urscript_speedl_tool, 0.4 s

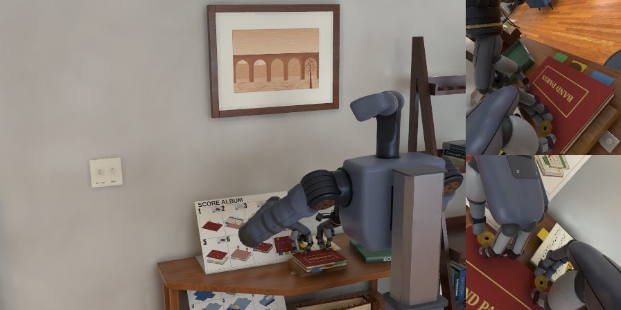R 360 816 1997, 0 100 0, -41 0 91, 18, tips 16 30 124, 24 62 125, 6 63 125, -10 40 62, -21 39 56. L 256 816 1961, 0 100 0, -100 0 -4, 18, tips 15 -30 124, 24 -61 125, 6 -64 125, -10 -40 63, -21 -39 56. Base. Camera 886, -1 20 98, 100 3 0

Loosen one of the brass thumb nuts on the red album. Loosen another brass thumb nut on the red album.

speedl(in_tool([0.002, -0.002, 0.002, 0.01, 0.00, -1.92]), a=5) # right
rq_move(248) # right
set_thumb([0.000, -0.001, 0.001]) # right
set_index([0.000, 0.004, 0.002]) # right
set_middle([0.000, 0.000, 0.000]) # right
set_ring([0.000, 0.001, -0.008]) # right
set_little([-0.001, 0.000, -0.006]) # right
speedl(in_tool([0.000, 0.000, 0.000, -0.02, 0.00, -1.91]), a=5) # left
rq_move(247) # left
set_thumb([-0.001, -0.003, -0.002]) # left
set_index([0.000, 0.004, -0.001]) # left
set_middle([0.000, 0.000, 0.000]) # left
set_ring([0.000, 0.000, -0.007]) # left
set_little([-0.001, -0.001, -0.006]) # left
set_base([0.000, 0.000, 0.000])
